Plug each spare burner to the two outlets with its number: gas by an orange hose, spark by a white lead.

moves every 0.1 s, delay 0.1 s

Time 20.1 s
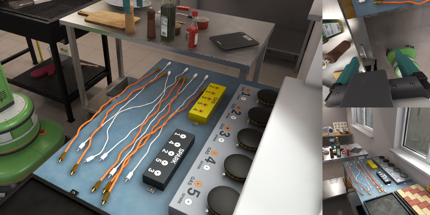C538 R469618585500600500452500412094e395568621

hold
R500497500
R500490500e500491500
R500481500e500482500
R500476500e500477500
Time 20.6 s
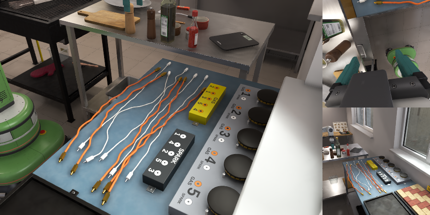C538 R469615585500600500452500412094e395567621

R500476500e500477500
R500479499e500478500
R499486499e500484500
hold
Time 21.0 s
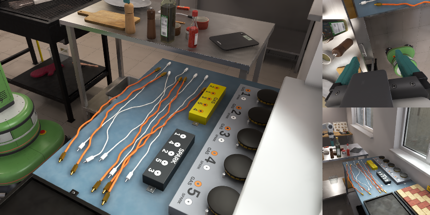C538 R469606585500600500452500412094e396557621

hold
R500499500
hold
hold
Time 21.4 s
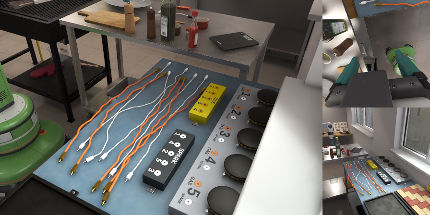C538 R469605585500600500452500412094e395556621

hold
Re500507499
Re501516497
Re502518496
hold
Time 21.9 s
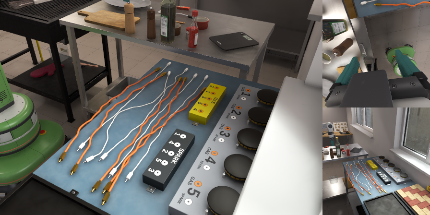C538 R469605585500600500452500412094e396559620

hold
hold
hold
B502500500
B507500500
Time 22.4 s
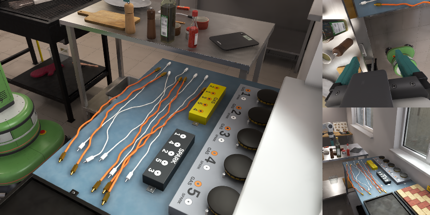C538 R469605585500600500452500412094e396561620

B512500500
B517499500
B521499501
R500500500 B525499501
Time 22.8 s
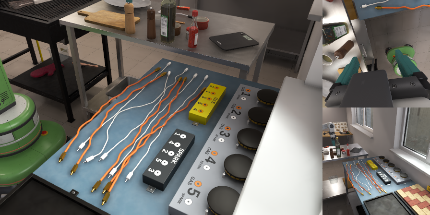C538 R473605582500600500452500412094e400561617

B528499500
B532499500
B535499501
B537499501
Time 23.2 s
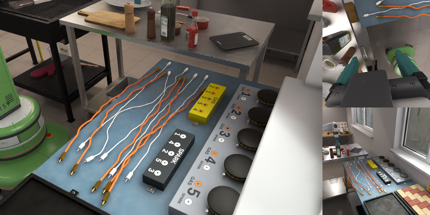C538 R482605577500600500452500412094e410561611

B539498500
B540498500
B540499501
B540499501
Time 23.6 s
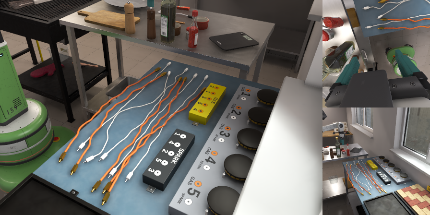C538 R498605568500600500452500412094e425561603

B540499501
B538499501
B536499500
B534498500
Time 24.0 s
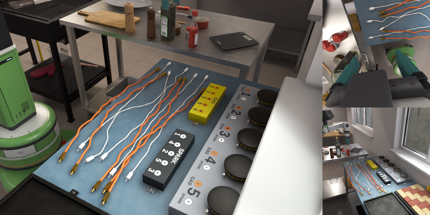C538 R513606560500600500453500412094e440561594

B531498501
B528499501
B524500500
B520500500
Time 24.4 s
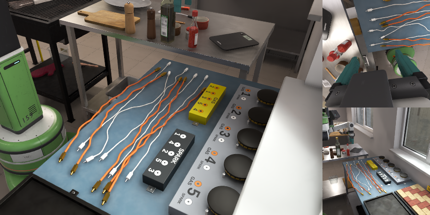C538 R525605553500600500453500412094e451561587

B515499500
B510499500
B505500500
hold
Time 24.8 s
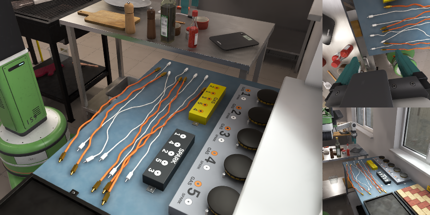C538 R531605549500600500453500412094e457561584

hold
hold
hold
R500505491503505501460
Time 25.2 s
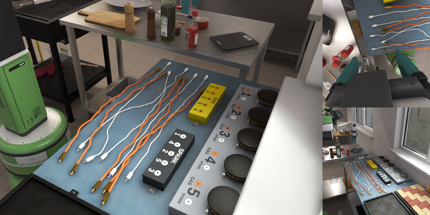C538 R531605549500600500453500412094e458561584

R500510481506510501460
R500514474509514502460e516495489
R499515473510515502460e519496486
R500515472510516503460
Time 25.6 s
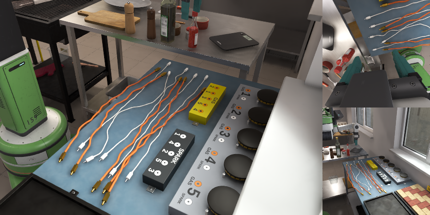C538 R531609543499600508442506418082e462561581

R500516472510516503460
R500516473510516502460
R500516473510516502500
R500516473511516502500
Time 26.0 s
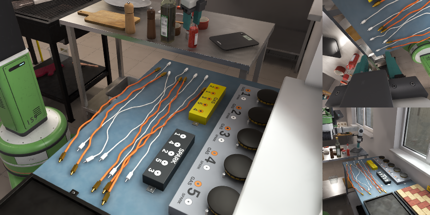C538 R531617530499597524423515438041e471560573

R500517473511517502500
R501518474510517503500
R501519475510516503500
R501520475510516502500
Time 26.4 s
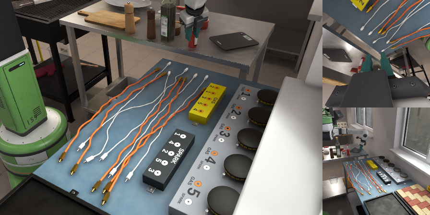C538 R532623521502593537411519458024e480561563

R501521476510516502500e519497471
R502522477510516502500e519494469
R503522478510516502500e518495467
R502523480510516503500e515501468
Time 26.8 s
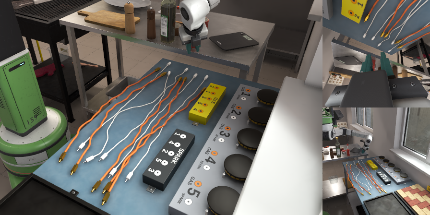C538 R533633509511586551403520486024e488560551

R503524481510516503500
R503526483510517502500
R504527485510517502500
R504529488510516502500
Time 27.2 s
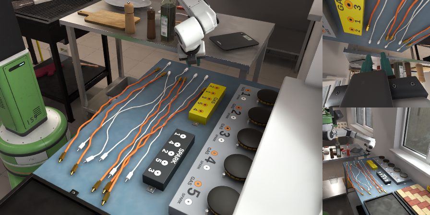C538 R534644502521578559402517512024e493562538

R505530490510516502500
R505530493510516502500
R506530497510517502500
R507530501510517503500
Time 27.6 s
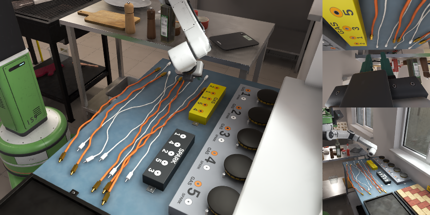C538 R536657498533569564407510536024e495569527

R507529503510516503500
R506525504508513502500
R504520505505509501500
R502511503
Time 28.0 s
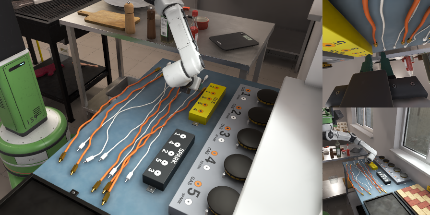C538 R539668500544562565417501555024e494575520

R500504501501501500500
hold
hold
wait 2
R508504516495500494497
